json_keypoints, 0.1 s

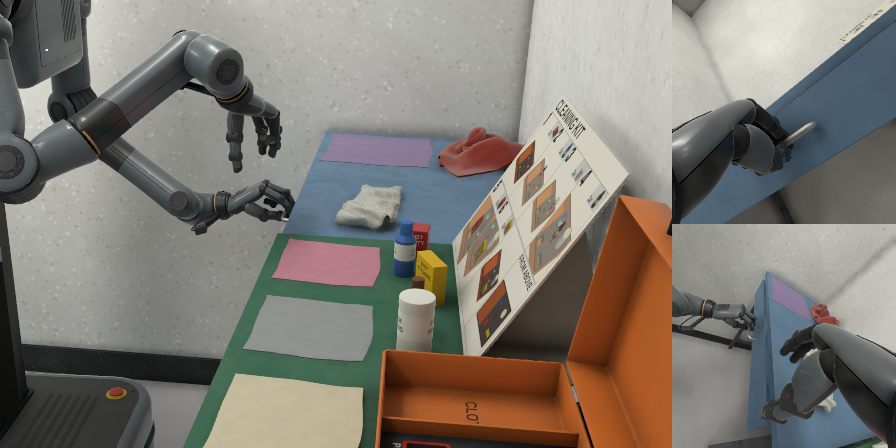R 506 -117 922, 4 8 -100, 49 87 9, 72, tips 17 2 124, 28 91 124, 6 91 125, -13 41 67. L 547 162 707, 89 -5 -45, -45 2 -89, 0, tips 17 -47 121, 24 -56 123, 6 -54 122, -13 -40 62. Base. Camera 692 -1521 1336, -2 93 -36, 100 4 3
{"right": {"points": [500.9, -126.1, 1041.2, 483.2, -156.9, 917.6, 528.1, -76.5, 925.7], "thumb": [16.6, 2.2, 123.8], "index": [27.6, 91.3, 124.3], "middle": [5.6, 91.0, 124.7], "ring": [-13.1, 40.6, 66.5]}, "left": {"points": [439.8, 168.5, 761.2, 542.0, 162.4, 697.7, 551.1, 162.0, 715.5], "thumb": [16.6, -46.6, 120.6], "index": [24.3, -56.2, 123.5], "middle": [5.6, -54.1, 122.0], "ring": [-13.2, -40.3, 61.7]}, "base": [0.0, 0.0, 0.000]}

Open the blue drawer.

{"right": {"points": [499.2, -126.0, 1042.0, 481.9, -156.9, 918.4, 526.8, -76.5, 926.6], "thumb": [16.4, 2.0, 123.7], "index": [27.3, 91.2, 124.7], "ring": [-13.5, 40.6, 65.8]}, "left": {"points": [391.3, 170.5, 769.4, 491.1, 164.5, 702.3, 500.8, 164.0, 719.7], "thumb": [20.8, -69.0, 107.9], "index": [23.5, -42.8, 117.9], "middle": [5.6, -45.6, 117.6], "ring": [-13.2, -40.3, 58.7]}, "base": [-0.1, 0.0, 0.000]}
